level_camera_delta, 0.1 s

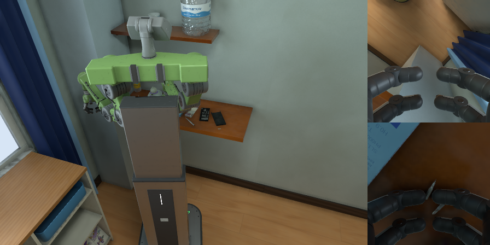R -178 1171 1714, -9 98 18, -91 -1 -41, 6, tips 18 -10 130, 18 12 130, -18 12 131, -18 -12 131. L -648 1023 1483, 0 100 1, -95 0 -31, 14, tips 18 15 131, 18 -14 130, -18 -14 130, -18 15 130. Base. Camera 2093, -3 61 79, 100 4 0

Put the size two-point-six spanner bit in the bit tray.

R500500500500500500494t500503501i500496501m500495500r500505500 L500500500500500500501t500500499i500500500m500500500r500500500 B500500500
